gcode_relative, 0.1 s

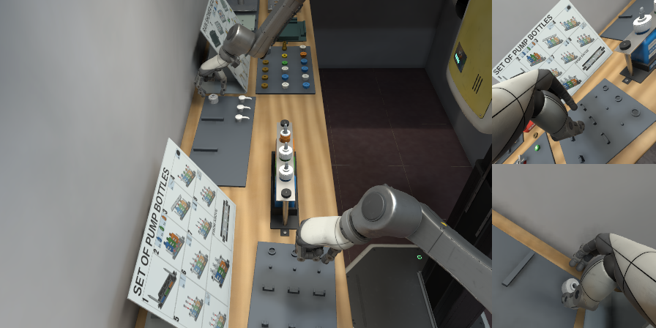R 757 -456 914, 0 0 -100, 100 -5 0, 51, tips 13 17 134, 25 85 136, 7 85 135, -11 43 71. L 451 290 1014, 0 0 -100, -97 26 0, 12, tips 15 -31 134, 16 -71 136, 7 -47 80, -11 -44 71. Base. Camera 550 769 1760, 6 -71 -70, -100 -4 -4

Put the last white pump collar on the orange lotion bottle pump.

T1 G91 G1 X1.5 Y-7.7 Z-2.3
T2 G91 G1 X0.0 Y0.0 Z0.0 A0.0 B0.0 C0.0 S11.5
